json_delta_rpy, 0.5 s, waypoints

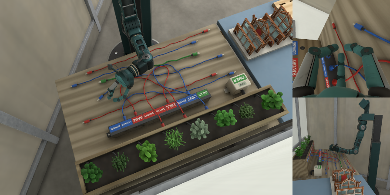R 556 -37 67, 60 -57 -56, -34 45 -83, 18, tips 0 -17 152, 15 9 152, -15 9 153. Base. Camera 938 197 1057, -36 -6 -93, -6 100 -4

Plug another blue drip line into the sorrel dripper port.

{"arm": {"position": {"x": -22.6, "y": -18.1, "z": -10.0}, "rotation": {"roll": 4.7, "pitch": 10.1, "yaw": -18.1}, "grip": 0.13, "thumb": {"thumb_x": 0.0, "thumb_y": -0.1, "thumb_z": 0.0}, "index": {"index_x": -0.2, "index_y": 0.1, "index_z": 0.0}, "middle": {"middle_x": -0.3, "middle_y": 0.2, "middle_z": 0.7}}, "base": {"forward": -0.1, "left": 0.0, "turn_left": 0.0}}
